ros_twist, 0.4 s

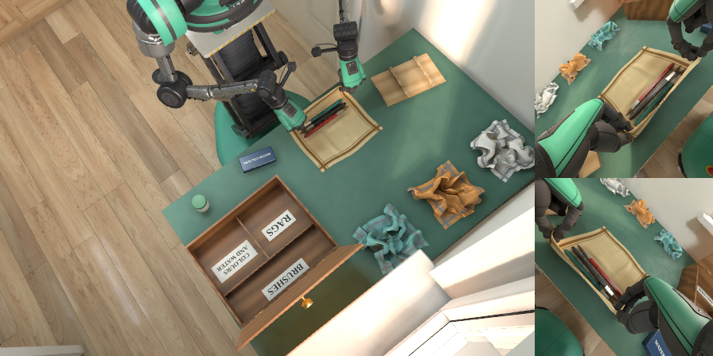R 354 -19 863, -21 -1 -98, 94 26 -20, 0, tips 16 42 123, 24 55 125, 6 53 124, -10 43 56, -22 42 51. L 356 193 857, -22 1 -98, -94 26 21, 0, tips 15 -40 125, 25 -49 125, 5 -50 127, -10 -42 56, -22 -42 51. Base. Camera 946 -360 2203, -34 11 -93, 59 80 -12

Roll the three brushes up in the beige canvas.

right_twist: {linear: {x: 0.026, y: 0.000, z: 0.003}, angular: {x: 0.00, y: 0.07, z: 0.00}}
right_gripper: {position: 0.000}
right_thumb: {thumb_x: 0.000, thumb_y: 0.000, thumb_z: 0.000}
right_index: {index_x: 0.000, index_y: 0.000, index_z: 0.000}
right_middle: {middle_x: 0.000, middle_y: 0.000, middle_z: 0.000}
right_ring: {ring_x: 0.000, ring_y: 0.000, ring_z: 0.000}
right_little: {little_x: 0.000, little_y: 0.000, little_z: 0.000}
left_twist: {linear: {x: 0.023, y: -0.002, z: 0.004}, angular: {x: 0.00, y: 0.07, z: 0.00}}
left_gripper: {position: 0.001}
left_thumb: {thumb_x: 0.000, thumb_y: 0.000, thumb_z: 0.000}
left_index: {index_x: 0.000, index_y: 0.000, index_z: 0.000}
left_middle: {middle_x: 0.000, middle_y: 0.000, middle_z: 0.000}
left_ring: {ring_x: 0.000, ring_y: 0.000, ring_z: 0.000}
left_little: {little_x: 0.000, little_y: 0.000, little_z: 0.000}
cmd_vel: {linear: {x: 0.000, y: 0.000}, angular: {z: 0.000}}
